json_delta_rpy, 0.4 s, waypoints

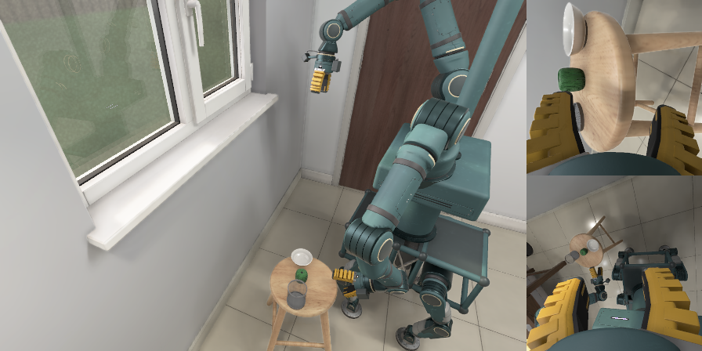R 471 23 979, -1 24 -97, 1 -97 -24, 54. L 176 343 401, 84 19 -52, -49 -16 -86, 71. Camera 62 1020 1336, 45 -68 -58, -83 -55 0

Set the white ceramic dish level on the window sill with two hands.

{"right": {"position": {"x": -4.8, "y": 22.6, "z": -112.0}, "rotation": {"roll": 11.3, "pitch": -0.8, "yaw": -0.3}, "grip": 0.43}, "left": {"position": {"x": 17.2, "y": 9.1, "z": 32.0}, "rotation": {"roll": -7.7, "pitch": 15.2, "yaw": 11.8}, "grip": 0.60}}
